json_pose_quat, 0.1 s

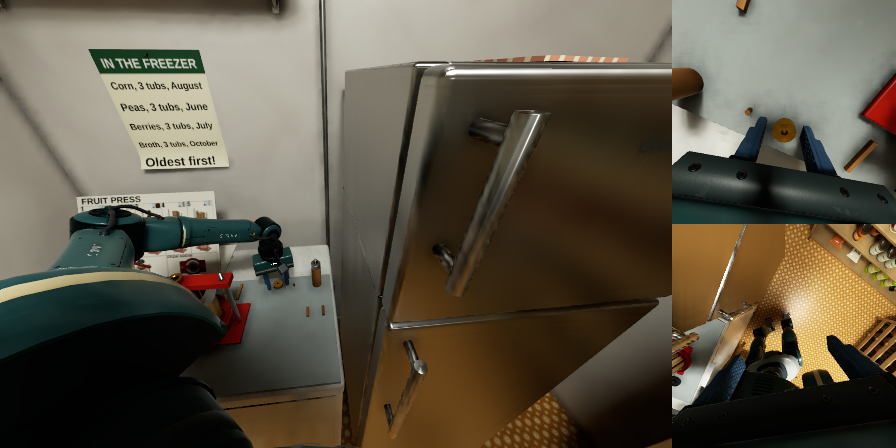R 282 -176 516, 0 1 -100, -9 -100 -1, 110. L 409 482 30, 0 0 -100, -82 57 0, 46. Base. Head 34 34. Camera 103 50 588, 69 47 -55, 56 -83 0
{"right": {"position": [0.282, -0.176, 0.516], "rotation": [0.003, -0.999, 0.047, 0.001], "gripper": 0.110}, "left": {"position": [0.409, 0.482, 0.030], "rotation": [0.000, 0.462, -0.887, 0.002], "gripper": 0.046}, "base": [0.000, 0.000, 0.000], "head": [0.595, 0.586]}

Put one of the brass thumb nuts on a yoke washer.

{"left": {"position": [0.408, 0.483, 0.029], "rotation": [-0.001, 0.462, -0.887, 0.002], "gripper": 0.006}, "head": [0.593, 0.586]}
